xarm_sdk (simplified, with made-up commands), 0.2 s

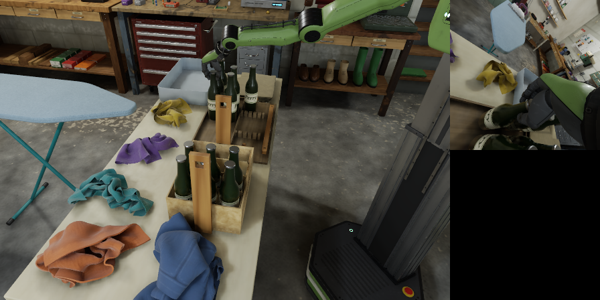R 514 -654 218, -21 -13 -97, 55 -83 -1, 21, tips 15 29 124, 24 65 125, 7 64 125, -10 41 58. Base. Camera 966 481 773, -32 -72 -61, -92 40 1
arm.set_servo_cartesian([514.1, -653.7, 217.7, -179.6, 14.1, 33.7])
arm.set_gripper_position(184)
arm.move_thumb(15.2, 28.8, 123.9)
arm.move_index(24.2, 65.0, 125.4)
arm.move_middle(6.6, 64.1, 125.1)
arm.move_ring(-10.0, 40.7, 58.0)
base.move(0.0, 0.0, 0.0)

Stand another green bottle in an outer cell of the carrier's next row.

arm.set_servo_cartesian([516.4, -650.7, 239.9, -179.9, 14.2, 32.1])
arm.set_gripper_position(54)
arm.move_thumb(18.1, 58.2, 112.0)
arm.move_index(21.1, 48.8, 119.4)
arm.move_middle(5.9, 50.2, 119.1)
arm.move_ring(-10.0, 41.1, 57.3)
